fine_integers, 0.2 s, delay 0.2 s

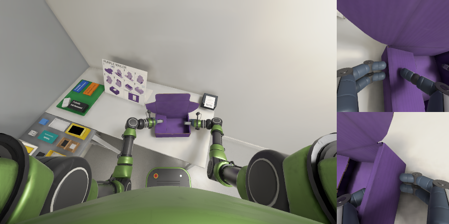R 517 -147 23, 46 57 -68, 33 -82 -47, 26, tips 0 -22 129, 12 21 131, -12 20 131. L 510 87 73, 55 -31 -77, -17 -95 26, 27, tips 0 23 129, 12 -21 131, -12 -21 130. Base. Head 0 60. Camera 94 0 906, 50 0 -86, 0 -100 0
51736,-14684,2337,-24378,-2488,-7534,2575,0,-2214,12902,1152,2100,13054,-1152,2041,13074,50994,8742,7331,26992,-1154,8653,2681,0,2275,12905,1151,-2117,13059,-1152,-2116,13030,0,0,0,-16,10456

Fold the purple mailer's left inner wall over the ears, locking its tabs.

51563,-14411,1233,-24204,-2457,-7642,2742,0,-2048,12858,1151,2171,13021,-1151,2733,13373,51109,8992,1937,26018,-1630,8332,2903,0,2517,13049,1151,-2111,13015,-1152,-2092,13019,9,-15,-4,-20,10456
